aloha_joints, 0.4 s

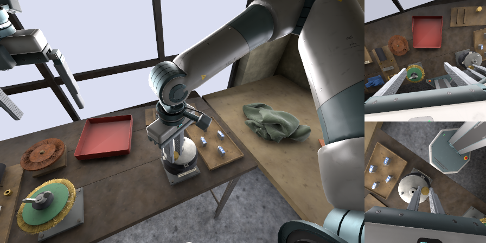R joints 113 26 -111 133 -81 69 70, 413 -84 945, 0 0 -100, -53 85 0, 26. L joints 110 42 -83 111 -68 103 -107, 519 199 1123, 0 0 -100, 0 -100 0, 128. Torso joints 662. Base. Camera 132 -23 1388, 67 -20 -72, -29 -96 0
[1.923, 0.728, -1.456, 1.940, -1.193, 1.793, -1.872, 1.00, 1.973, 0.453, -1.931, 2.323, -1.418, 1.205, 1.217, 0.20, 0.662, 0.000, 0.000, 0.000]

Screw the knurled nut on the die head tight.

[1.924, 0.727, -1.456, 1.938, -1.193, 1.795, -1.873, 1.00, 2.029, 0.434, -1.997, 2.317, -1.395, 1.137, 2.327, 0.16, 0.661, 0.000, 0.000, 0.000]
